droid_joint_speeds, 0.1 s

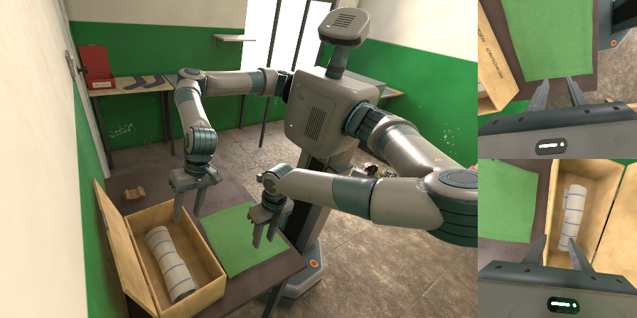R joints 94 7 -97 83 -96 80 -14, 667 63 163, 19 1 -98, 98 2 19, 55. L joints 106 44 -124 127 -94 66 -14, 478 226 102, 0 0 -100, -100 6 0, 45. Torso joints 735. Base. Camera 850 526 739, -50 -65 -58, -83 55 10

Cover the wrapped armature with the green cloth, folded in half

[-0.01, 0.34, 0.02, 0.81, 0.04, 0.05, 0.45, 0.61, 0.00, 0.00, 0.00, 0.00, 0.00, 0.00, 0.00, 0.65, 0.000, 0.000, 0.000, 0.00]
